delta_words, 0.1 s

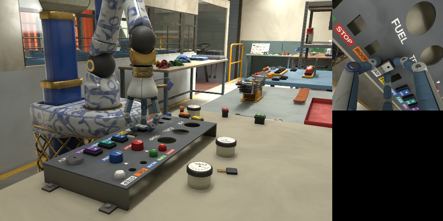R -66 257 837, -1 100 2, 0 2 -100, 36, tips 0 -27 147, 22 12 146, -23 13 147. Base. Camera 322, 0 24 97, 100 -1 0

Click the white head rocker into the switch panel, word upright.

R up 3 open 1t500500500i500500500m500500500 B500500500
